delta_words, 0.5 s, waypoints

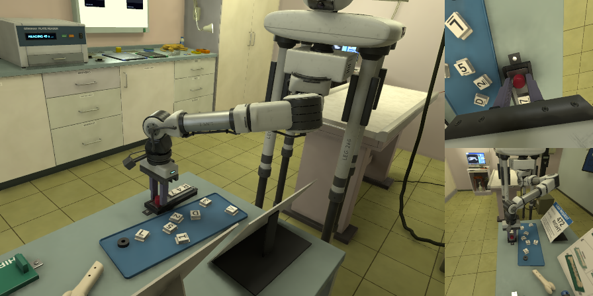R -144 518 772, 0 100 0, -77 0 64, 30. Camera 552, 3 41 91, 100 -8 0

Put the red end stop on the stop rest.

R right 0 close 19
